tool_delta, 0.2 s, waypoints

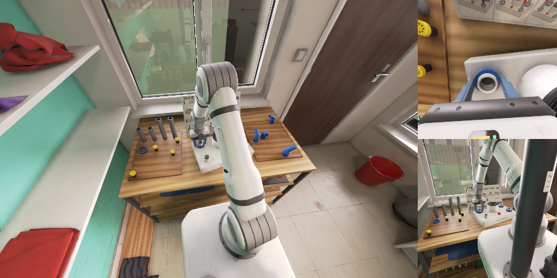R -58 704 580, -1 100 0, 94 0 33, 58. Base. Head -12 49. Camera 790, 0 75 66, 100 0 0

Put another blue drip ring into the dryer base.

R500500499500500500513 B500500500
